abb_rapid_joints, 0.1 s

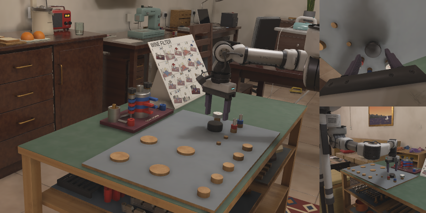R joints 81 84 -91 120 -96 93 -46, 632 -154 69, 0 0 -100, 100 -10 0, 68. Torso joints 599. Base. Camera -31 969 497, 61 -73 -31, -76 -65 6
MoveAbsJ [81.3,83.7,-90.6,119.7,-95.8,93.0,-45.9], vmax, fine, tool0;
g_MoveTo 68.0;
Set_torso [598.5];
Set_base [0.0,0.0,0.0];

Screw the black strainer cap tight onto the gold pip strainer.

MoveAbsJ [81.2,83.2,-91.5,119.4,-96.7,92.4,-46.0], vmax, fine, tool0;
